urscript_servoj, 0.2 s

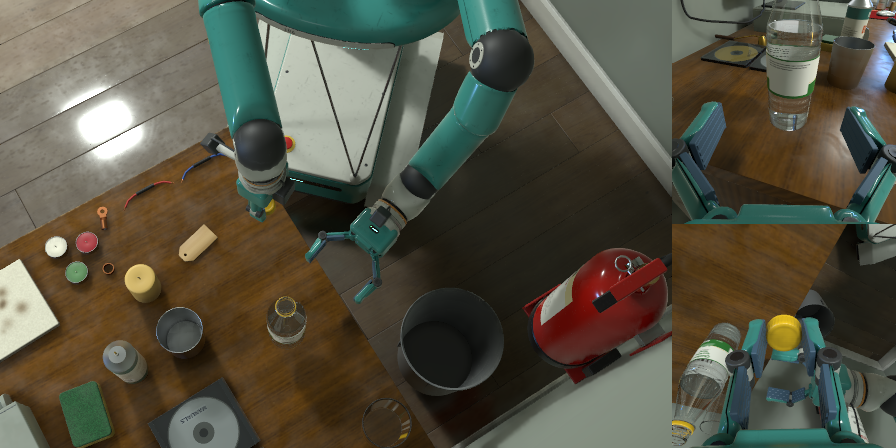R joints -23 62 47 -19 79 -45, 610 -3 189, 0 0 -100, -95 30 0, 31. L joints 13 64 100 139 63 -7, 686 128 94, 88 -47 -9, -47 -88 0, 96. Torso joints 516. Camera 1059 163 1531, -31 -3 -95, -23 97 4
servoj([-0.3978, 1.0905, 0.8179, -0.3310, 1.3803, -0.7772]) # right
rq_move(174) # right
servoj([0.2215, 1.1093, 1.7450, 2.4191, 1.1052, -0.1248]) # left
rq_move(0) # left
set_torso([0.516])

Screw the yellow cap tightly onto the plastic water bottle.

servoj([-0.4028, 1.0691, 0.7782, -0.3262, 1.4399, -1.0108]) # right
rq_move(254) # right
servoj([0.1998, 1.1259, 1.7134, 2.4389, 1.0899, -0.1203]) # left
